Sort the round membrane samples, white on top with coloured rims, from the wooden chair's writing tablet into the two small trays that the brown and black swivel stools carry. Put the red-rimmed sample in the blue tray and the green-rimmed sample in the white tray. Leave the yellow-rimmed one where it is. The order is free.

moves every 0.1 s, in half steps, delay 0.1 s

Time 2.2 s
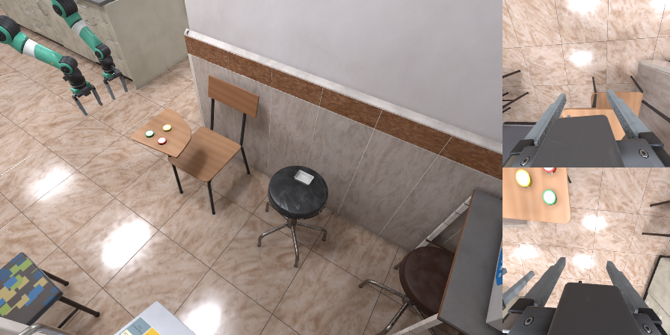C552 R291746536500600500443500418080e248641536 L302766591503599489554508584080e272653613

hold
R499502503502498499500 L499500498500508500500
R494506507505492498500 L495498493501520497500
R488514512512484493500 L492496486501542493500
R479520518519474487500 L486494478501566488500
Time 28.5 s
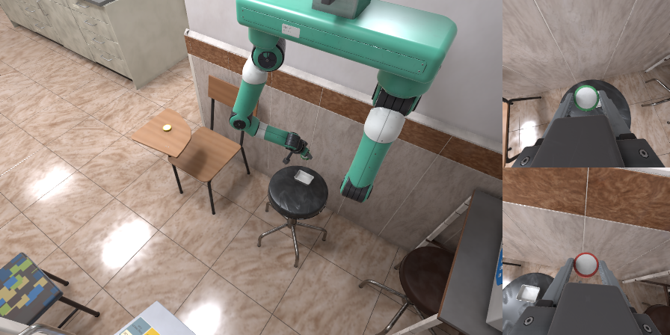C552 R626751471533573560588500452049e577697381 L559779485539583541574499432049e483698466

R500564500e501554502 L500562500e504556500
R500560500e500554500 L500560500e502554499
R500554500e500552500 L500554500e500554500
R500552500e500552500 L500554500e500552500
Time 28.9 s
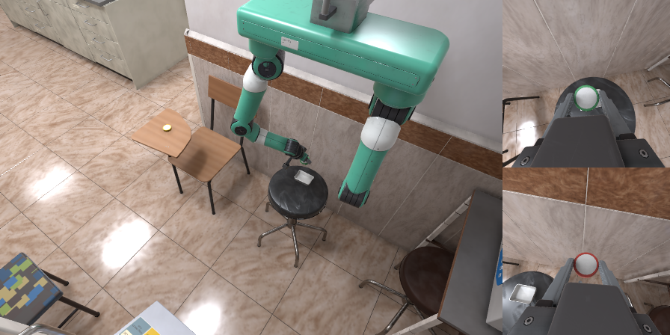C552 R626761471533573560588500452049e577706381 L559789485539583541574499432049e484707466

R500550500e500552500 L500552500e500552500
R500542500e499552498 L500544500e496550502
R500526500e499540498 L500526500e494538501
hold
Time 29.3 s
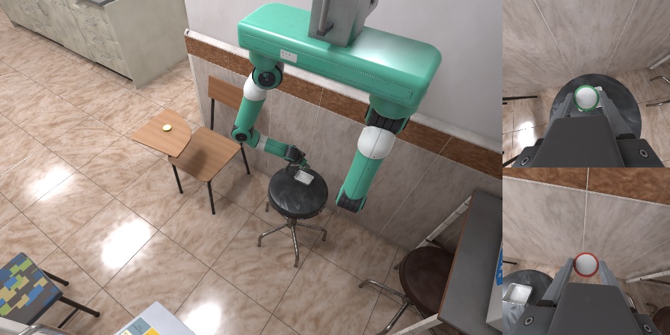C552 R626770471534573560588500452049e577715381 L559798485539583541574499432049e484716466

hold
hold
hold
hold
L502508499498500501500
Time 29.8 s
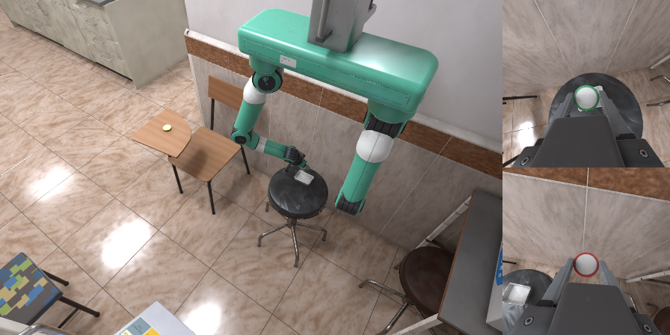C552 R626771471533573560588500452049e577717381 L559799485539583541574499433049e483718466

L503518501497498503500
L504532500493496505500
L509546500492494508500
L511556500489494509500
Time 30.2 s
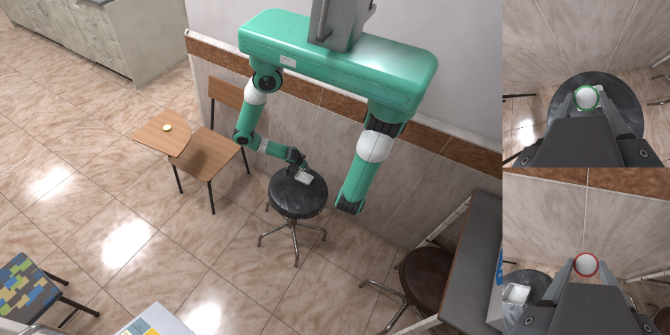C552 R626771471534573560588500452049e577717381 L560803485537584540575499434049e485719465

L512560501490494511500
L511560500488494512500
L509560500490494511500
L509558500490494511500
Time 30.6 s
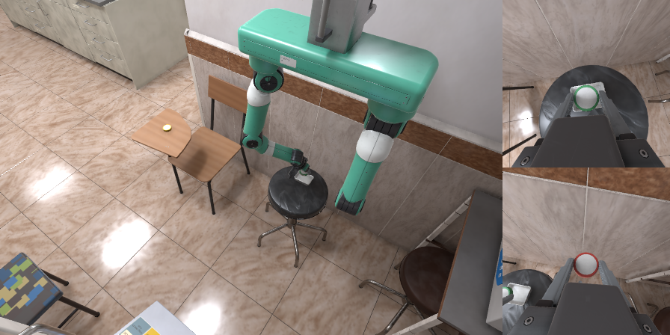C552 R626771471534573560588499452049e577717381 L562813486530589535577499436049e493721463

L506556499492496508500
L504550500
L500542500
L500534500498500501500
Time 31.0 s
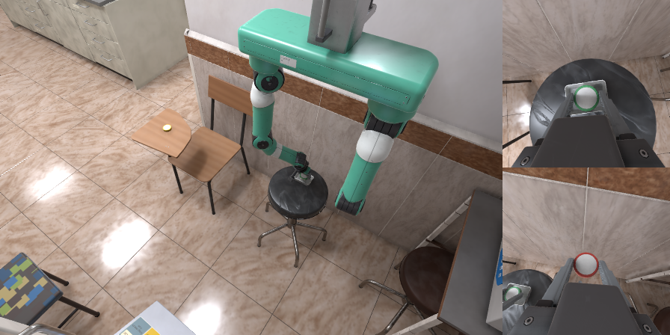C552 R626771471534573560588499452049e577717381 L563822486525591533579500438049e504723462

L500528500
L502522499
L499516498
hold
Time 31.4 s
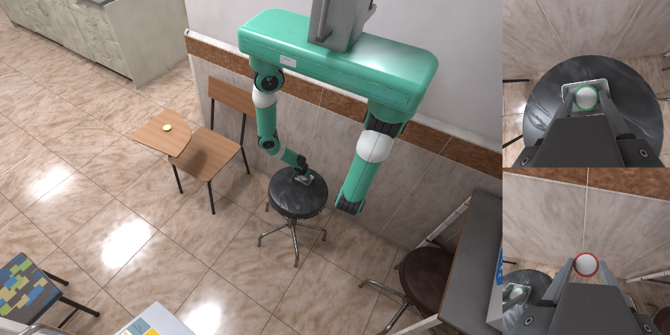C552 R626771471534573560588500452049e577717381 L563827486525591532579500438049e509723463

hold
hold
L501500502500500500504
hold
R502500499
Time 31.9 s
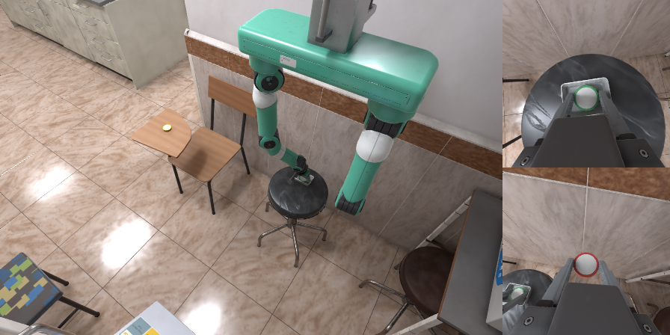C552 R626771471533573560588500452049e577717381 L563828486525591532579500438051e510723463

R514498496500506500500
R528498490501512497500
R554494479503522497500 L499494498
R573492468504532494500 L498486496
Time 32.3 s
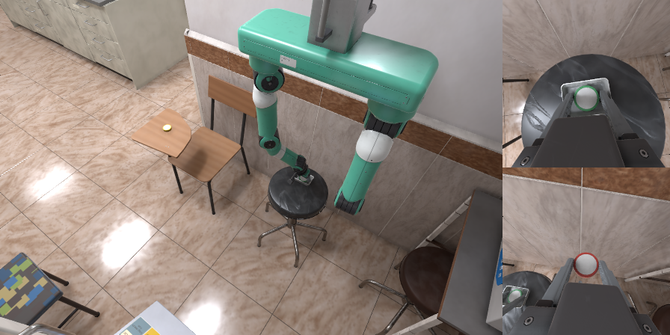C552 R629771470536572559586499448049e576717382 L563828486525591532579500438053e510723463

R590488456506540493500 L496472495
R598486448505544491500 L495460493
R598486440505546491500 L498448490499502498500
R597486431505546491500 L501438488500504496500
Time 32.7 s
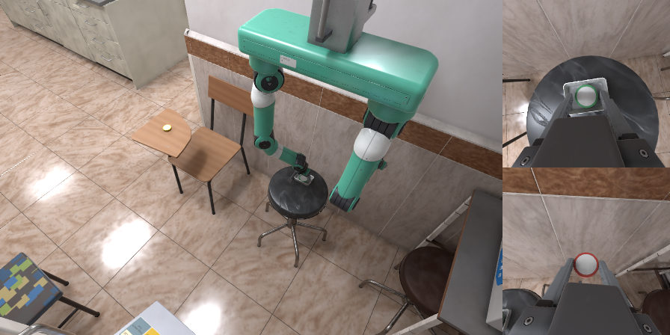C552 R643769463551569551572498431049e573718385 L562823485525591532579500438053e505723463

R593486424504546489500 L519426487500510491500
R589484419504546489500 L536414488500516485527
R584482413504548489500 L557402490501522478500
R582480407504548489500 L569394494503528472500
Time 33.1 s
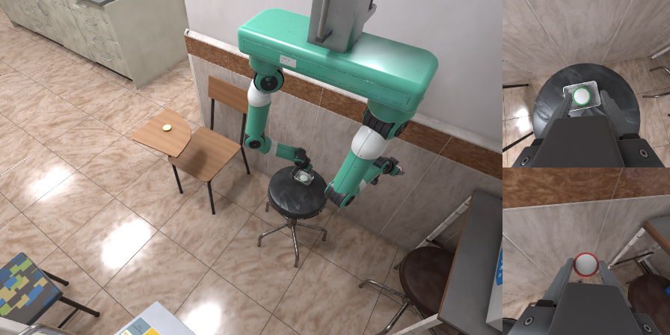C552 R659766451567564538551497414049e571718390 L566810483532590530574495433062e496722462

R576480399501548488500 L572388499506530469500
R570478395501546488500 L569382503509530470500
R563478389501546488500 L562378506512528468500
R557478386503546488500 L553374507515526469500
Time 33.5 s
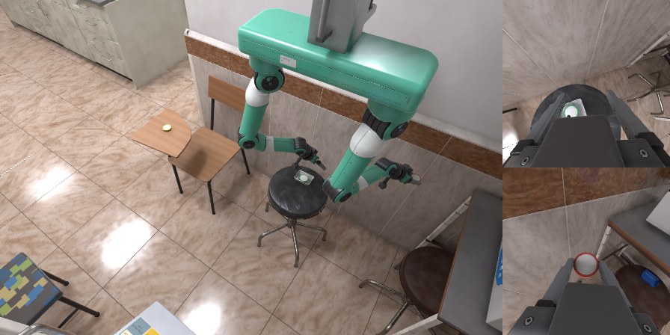C552 R672763435578559519526497404049e569719395 L577791482551582525560486422080e489720461

R550478380501546487500 L544372507517524469500
R542478377501546487500 L541370508519522470500
R535476371501546487500 L534368507521522469500
R528474370501546487500 L527366508522520471500
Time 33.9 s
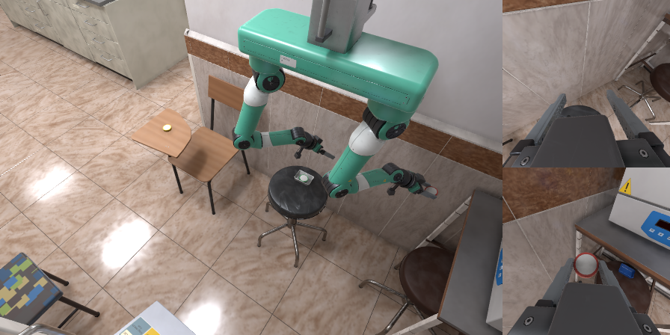C552 R680759415585553499500497400049e569720400 L585769483568569524546485412080e484719459

R520474367500546485500 L519364509525520472500
R513474365498546486500 L515366509525518472500
R504474365498546486500 L510370507527516473500
R497476373497542488500 L505378507526514475500
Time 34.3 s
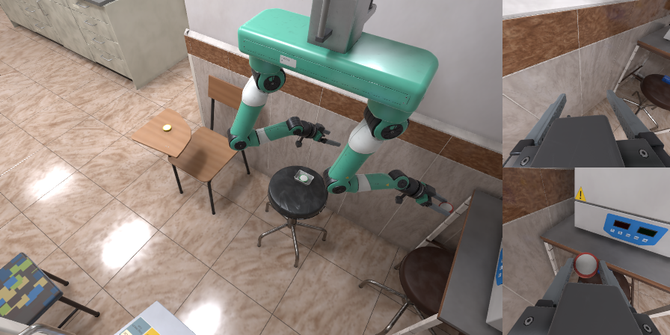C552 R684755392585546476474499404049e570720405 L588746484581554524533491406080e479717456

R492480397498534490500 L502400504522510480500
R491484425499526492500 L500428504515506485500
R495490459 L501460502
L501482502
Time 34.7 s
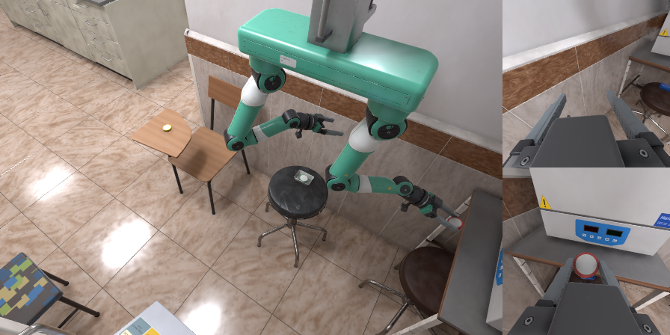C552 R683752376582541460456500410049e572721408 L588730485587542524527499404080e476715454

L501496502502500499500
hold
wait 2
R500504500 L500504500
R500512500e500514500 L500512500e499512498
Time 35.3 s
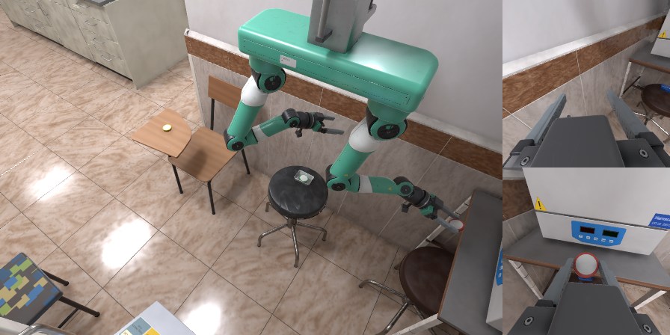C552 R683751374581541458454500411049e572721409 L588729485588541525527500404080e476715454

R500524500e500524500 L499524498e499524498
R500536500e500538500 L500536500e499538498
R500544500e500546500 L500544500e499544498
R500554500e500550500 L500554500e499548498
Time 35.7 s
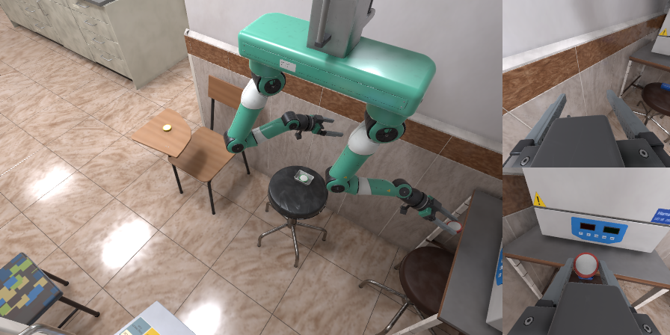C552 R683756374581541458454500411049e572724409 L588733485588541525527500404080e476718454

R500562500e502552499 L500562500e497550499
R500560500e502552499 L500560500e497550499
R500554500e500552500 L500554500e499550498
R500550500e500552500 L500550500e499552498
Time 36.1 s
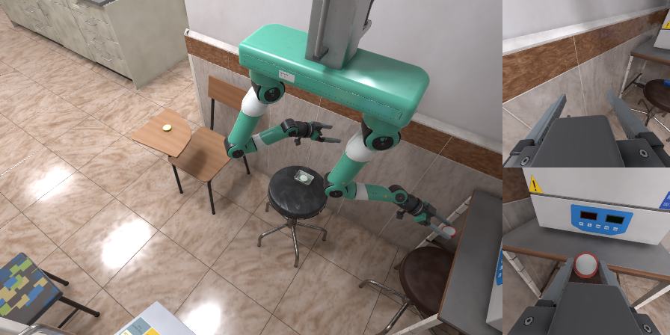C552 R683766374581541458454500411049e573732409 L588743485588541525527500404080e476727454

R500552500e500552500 L500550500e499552498
R500554500e500552500 L500552500e499552498
R500552500e500552500 L500552500e499552498
R500552500e500552500 L500554500e499552498
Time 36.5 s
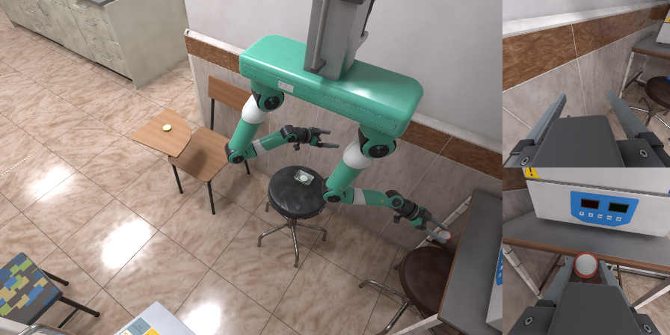C552 R683775374581541458454500411049e573741409 L588752485588541525527500404080e476736454

R500550500e500552500 L500552500e500552500
R500552500e500552500 L500554500e499552498
R500552500e500552500 L500552500e500552500
R500550500e500552500 L500550500e500552500
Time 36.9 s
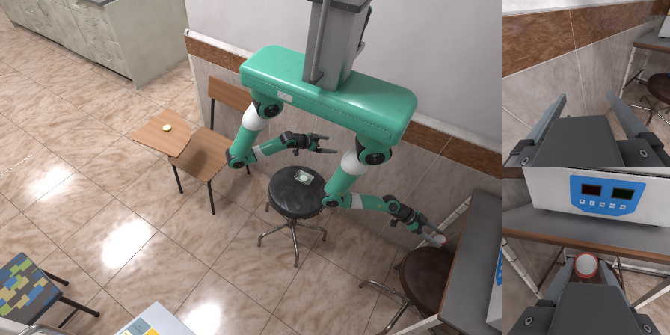C552 R683784374581541458454500411049e573750409 L588761485588541525527500404080e476745454

R500552500e500552500 L500552500e500552500
R500550500e500552500 L500550500e500552500
R500554500e500552500 L500554500e499552498
R500550500e500552500 L500550500e499552498
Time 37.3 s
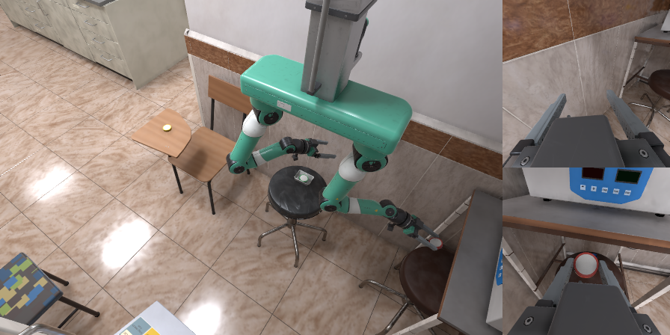C552 R683793374581541458454500411049e573759409 L588770485588541525527500404080e476753454

R500552500e500552500 L500552500e499552498
R500552500e500552500 L500550500e500552500
R500552500e500552500 L500552500e500552500
R500550500e500552500 L500550500e500552500
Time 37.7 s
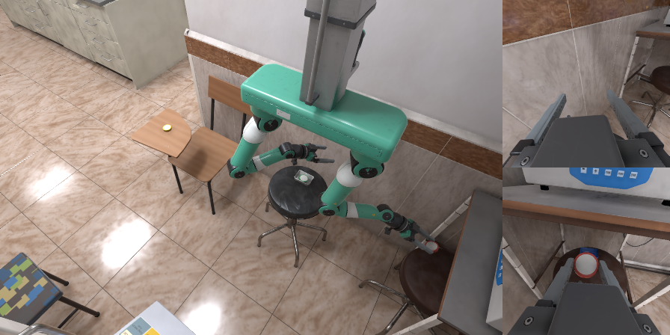C552 R683802374581541458454500411049e573768409 L588779485588541525527500404080e476762454

R500550500e500552500 L500550500e500552500
R500552500e500552500 L500552500e500552500
R500552500e500552500 L500552500e500552500
R500552500e500552500 L500552500e500552500
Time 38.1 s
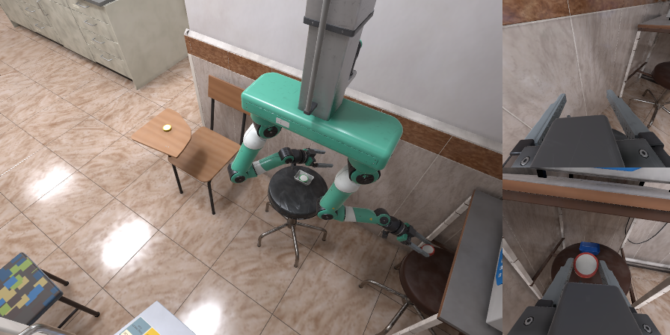C552 R683810374581541458454500411049e573777409 L588788485588541525527500404080e476771454

R500548500e500552500 L500548500e500552500
R500542500e498552501 L500542500e502552499
R500534500e498546501 L500534500e502548499
R500522500e498532501 L500522500e502534499
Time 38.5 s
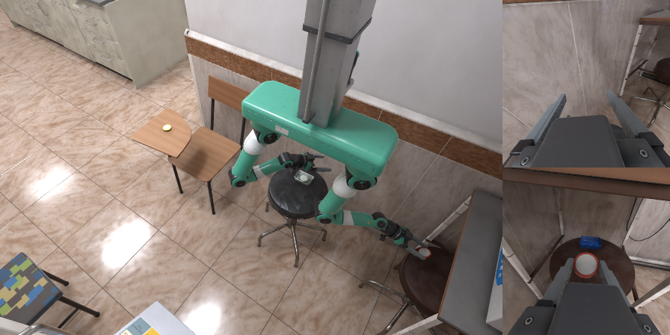C552 R683818374581541458454500411049e573786409 L588796485588541525527500404080e476780454

R500512500 L500512500
hold
hold
R507506497
R516512493501500502500
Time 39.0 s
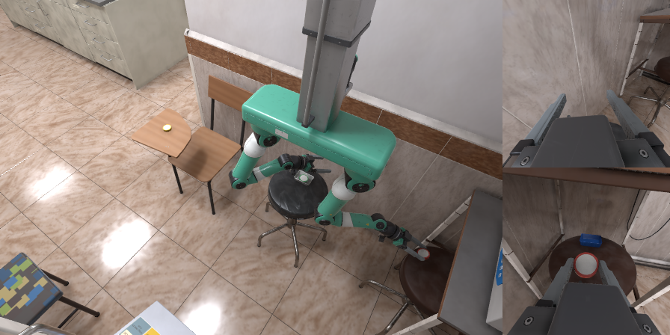C552 R683820374581541458454500411049e572790409 L588798485588541525527500404080e476784454

R535522485502502504500
R549530478502502505500
R568536470501504508500
R578540464502502510500
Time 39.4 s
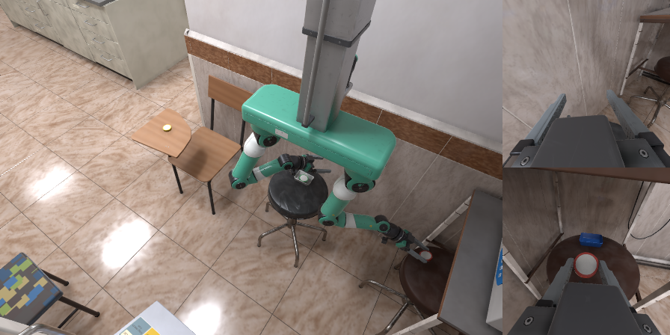C552 R688824372580542458454500411049e578791408 L588798485588541525527500404080e476784454

R584536457504504509500
R584532452505504511500
R585520450506504508500
R583510446505504511500
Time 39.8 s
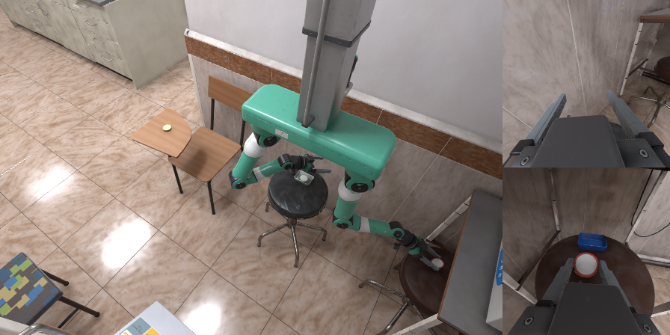C552 R701830366577547457452499412049e595792405 L588798485588541525527500404080e476784454

R584504441506504508500
R580502439506504508500
R572502440506502508500
R559500446505502507500
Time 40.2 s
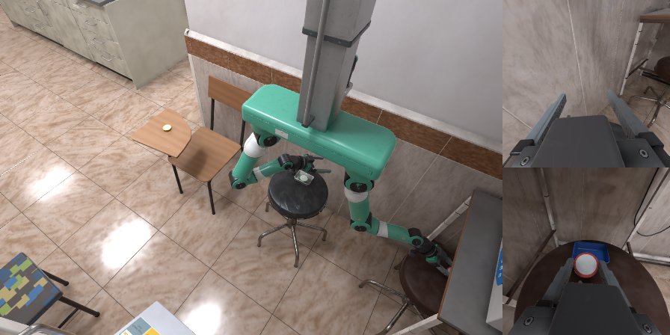C552 R716831356574552457450499413049e613788400 L588798485588541525527500404080e476784454

R543498459502502505500
R529498472502502504500 L500500500
R515498485
hold
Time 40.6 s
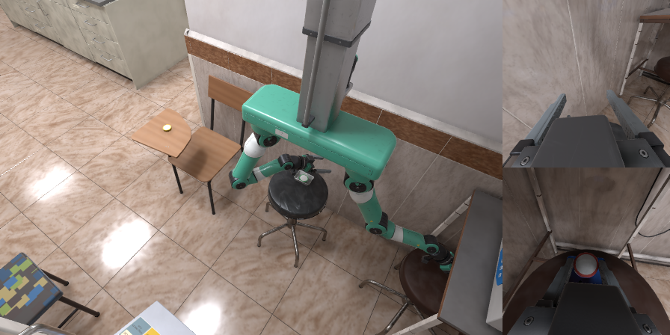C552 R725831348571555457449499414049e625783394 L588798485588541525527500404080e476784454

hold
hold
hold
R499500503
R497500503503500501500
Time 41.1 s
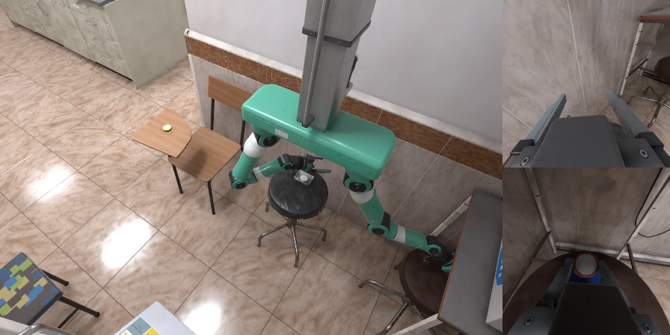C552 R725831347571556457449499414049e626782394 L588798485588541525527500404080e476784454

R493506505503500503500
R493512505504500505500
R495522504505500507500
R496526502506500508500
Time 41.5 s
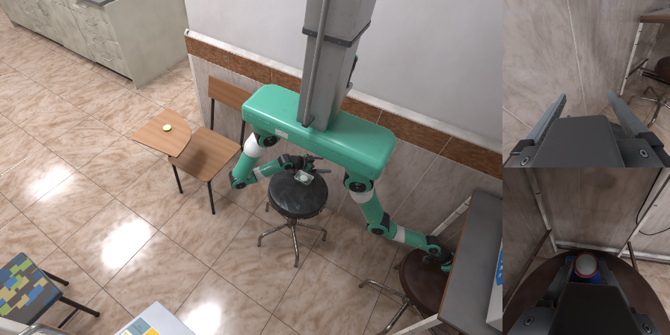C552 R725832348570558458449500414049e625782394 L588798485588541525527500404080e476784454

R500528500506500508500
R500526500503500507500
R500520500502500505500
R500514500
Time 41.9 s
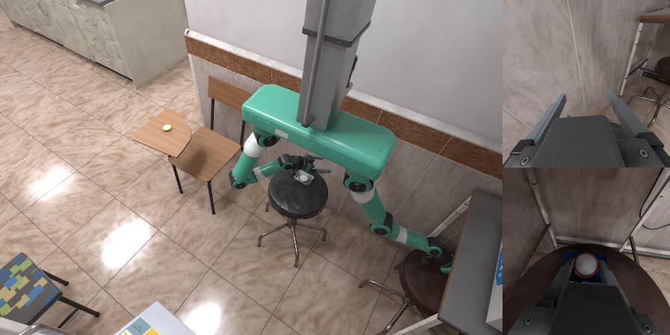C552 R724837348567562460449500414049e628781393 L588798485588541525527500404080e476784454

R500508500
hold
hold
hold
R500500500500500500504
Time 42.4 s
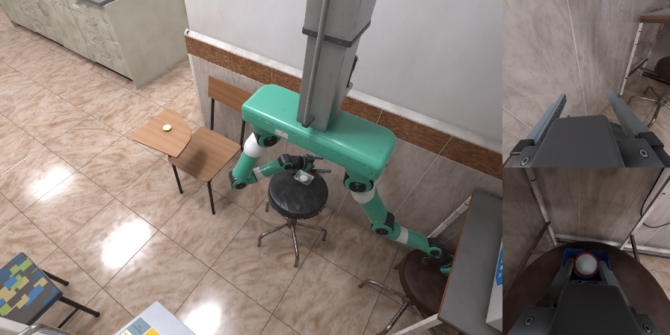C552 R724838348567563460449500414049e629780392 L588798485588541525527500404080e476784454

hold
hold
R500500500
R500498500
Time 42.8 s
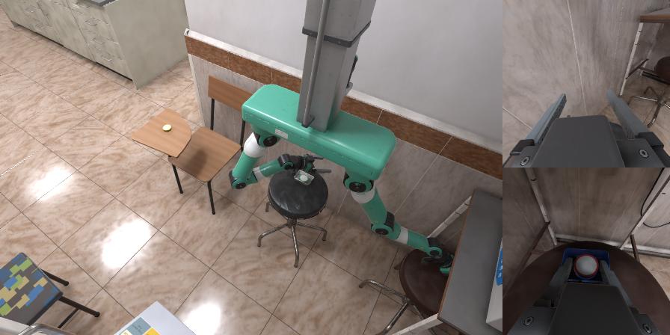C552 R724838348567563460449500414053e629780392 L588798485588541525527500404080e476784454

R500492500499500498500
R500484500498500496500
R500472500497500493500
R492466506494500492500
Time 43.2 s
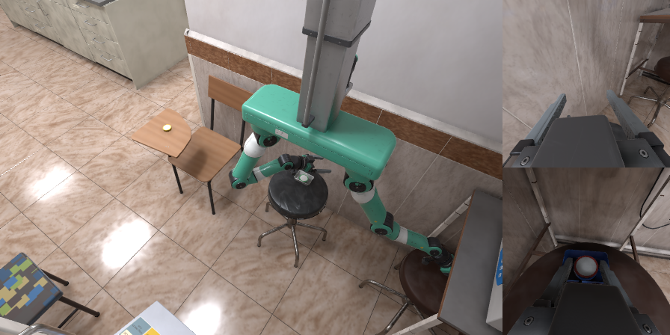C552 R724837348568562460449500414053e628780393 L588798485588541525527500404080e476784454

R479466516493498490500
R458472534494496492500
R433486551498494495500
R411492565499494498527
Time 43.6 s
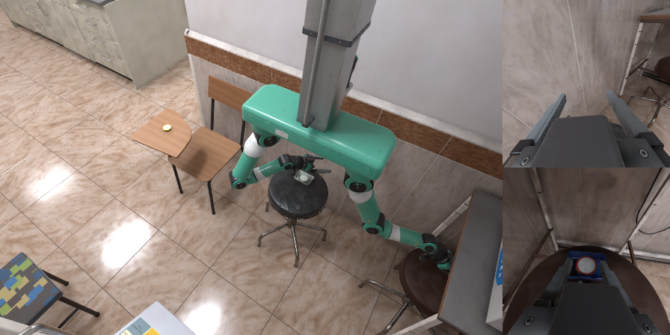C552 R720831351571557459450500413053e621784396 L588798485588541525527500404080e476784454

R398492571500492500500
R394486573500492500500
R393478569500490500500
R394472566500490500500
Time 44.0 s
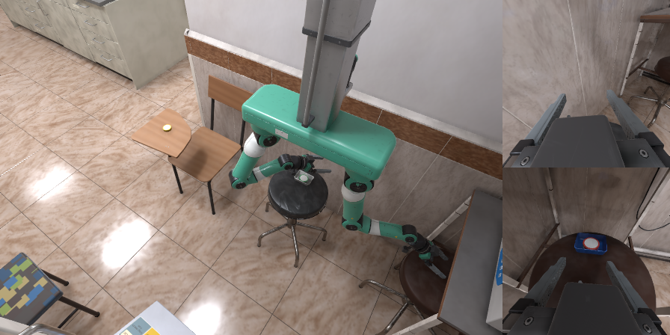C552 R703829363573557462454500411080e602791403 L588798485588541525527500404080e476784454

R396466561501490502500
R411468552501492502500
R434472538
R459482522500496500500
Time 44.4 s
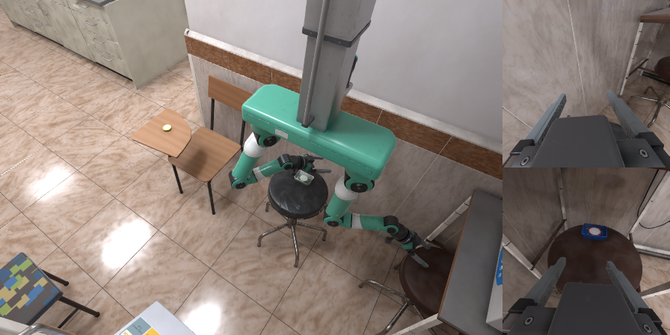C552 R686824373574558466459500409080e583791408 L588798485588541525527500404080e476784454

R481490511
hold
hold
hold
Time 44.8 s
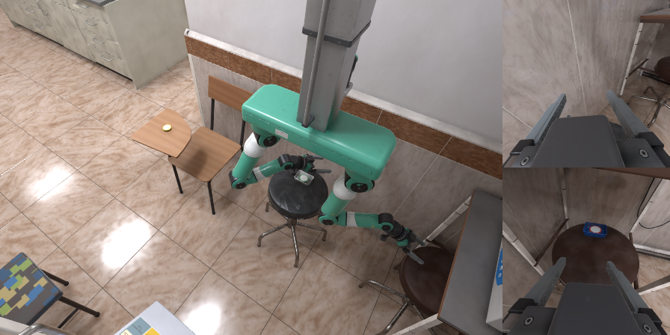C552 R682822375575557467460500408080e577791409 L588798485588541525527500404080e476784454

hold
hold
hold
hold
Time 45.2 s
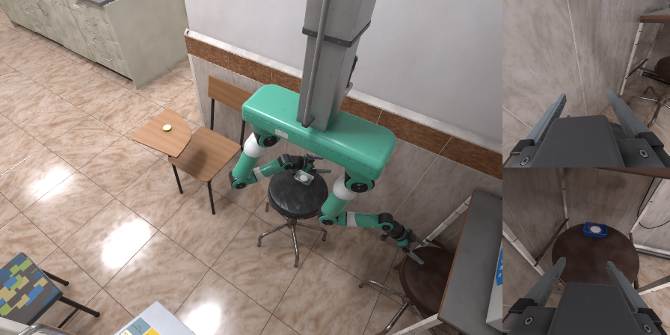C552 R682822375575557467460500408080e577791409 L588798485588541525527500404080e476784454

hold
hold
hold
hold
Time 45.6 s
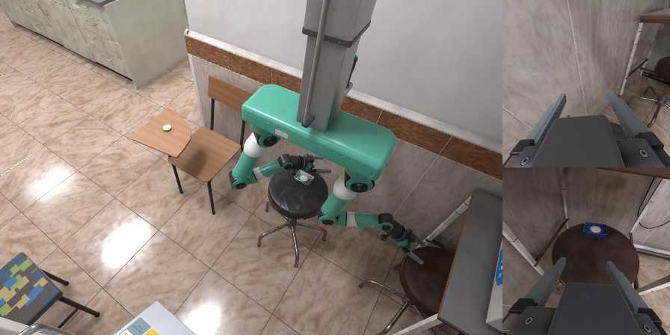C552 R682822375575557467460500408080e577791409 L588798485588541525527500404080e476784454

done
